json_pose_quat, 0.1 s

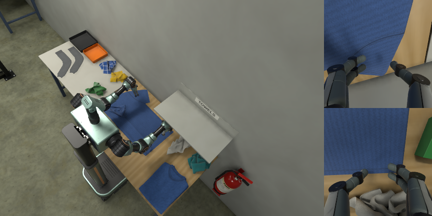R 567 -255 54, 0 0 -100, 100 0 0, 44, tips 0 -31 145, 12 30 147, -12 31 147. L 628 259 83, 24 1 -97, 36 93 10, 55, tips 0 37 145, 12 -35 147, -12 -35 147. Base. Camera -187 -703 1944, 41 30 -86, 72 -69 10
{"right": {"position": [0.567, -0.255, 0.054], "rotation": [0.000, 0.705, 0.709, 0.001], "gripper": 0.044, "thumb": [0.000, -0.031, 0.145], "index": [0.012, 0.030, 0.147], "middle": [-0.012, 0.031, 0.147]}, "left": {"position": [0.628, 0.259, 0.083], "rotation": [0.117, 0.190, 0.974, 0.027], "gripper": 0.055, "thumb": [0.000, 0.037, 0.145], "index": [0.012, -0.035, 0.147], "middle": [-0.012, -0.035, 0.147]}, "base": [0.000, 0.000, 0.000]}

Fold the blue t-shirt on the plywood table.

{"right": {"position": [0.581, -0.255, 0.052], "rotation": [0.000, 0.705, 0.709, 0.000], "gripper": 0.045}, "left": {"position": [0.640, 0.262, 0.081], "rotation": [0.122, 0.235, 0.964, 0.035], "index": [0.012, -0.036, 0.147], "middle": [-0.012, -0.036, 0.147]}}
